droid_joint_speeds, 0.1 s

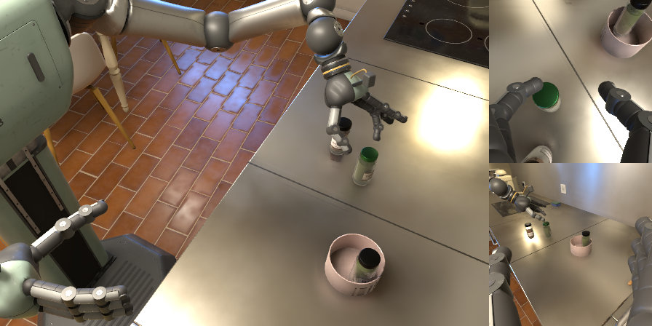R joints 6 38 23 142 -62 1 166, 479 -150 319, 61 79 -7, 79 -61 2, 126, tips 0 -75 145, 23 74 147, 0 74 147, -23 74 147. L joints 40 48 -5 86 -80 -19 150, 683 369 156, 63 -39 -67, -53 -85 0, 60, tips 0 40 145, 23 -101 131, 0 -38 147, -23 -102 129. Torso joints 785. Camera 770 -284 808, -32 56 -77, 87 49 -1

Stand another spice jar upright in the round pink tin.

[0.01, 0.01, 0.00, -0.01, 0.00, 0.01, 0.00, 0.00, 0.000, 0.000, 0.000, 0.000, 0.000, 0.000, 0.000, 0.000, 0.000, 0.000, 0.000, 0.000, 0.05, 0.52, -0.48, -0.20, 0.31, 0.60, -0.09, 0.52, 0.000, 0.000, 0.000, 0.000, 0.000, 0.000, 0.000, 0.000, 0.000, 0.000, 0.000, 0.000, -0.003]
